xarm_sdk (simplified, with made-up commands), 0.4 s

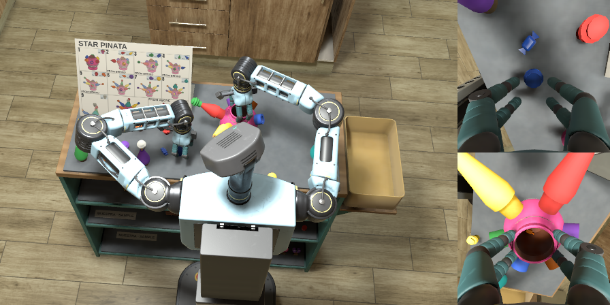R 489 4 1031, 1 0 -100, 95 32 1, 53, tips 18 -34 131, 19 36 131, -19 36 131, -19 -34 130. L 387 198 914, 0 0 -100, 98 -18 0, 41, tips 19 28 131, 19 -29 131, -19 -29 131, -19 29 131. Base. Camera -635 45 2566, 53 -1 -85, 5 -100 4
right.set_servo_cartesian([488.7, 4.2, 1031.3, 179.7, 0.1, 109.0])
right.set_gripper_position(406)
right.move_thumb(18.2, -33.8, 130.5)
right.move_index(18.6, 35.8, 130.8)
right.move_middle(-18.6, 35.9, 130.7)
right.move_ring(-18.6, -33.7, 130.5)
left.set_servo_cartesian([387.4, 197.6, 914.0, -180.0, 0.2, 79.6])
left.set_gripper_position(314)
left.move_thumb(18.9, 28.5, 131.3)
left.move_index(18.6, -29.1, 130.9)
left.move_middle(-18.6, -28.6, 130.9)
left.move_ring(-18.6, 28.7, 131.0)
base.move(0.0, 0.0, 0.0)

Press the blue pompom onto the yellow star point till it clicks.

right.set_servo_cartesian([488.0, 3.9, 1025.7, 179.9, 0.2, 109.0])
right.set_gripper_position(293)
right.move_thumb(18.1, -22.7, 129.5)
right.move_index(20.6, 13.9, 126.8)
right.move_middle(-16.6, 14.9, 126.7)
right.move_ring(-16.6, -15.1, 127.4)
left.set_servo_cartesian([388.1, 197.4, 909.3, -179.9, 0.2, 79.2])
left.set_gripper_position(316)
left.move_thumb(18.9, 28.6, 131.3)
left.move_index(18.6, -29.2, 130.9)
left.move_ring(-18.6, 28.4, 131.0)
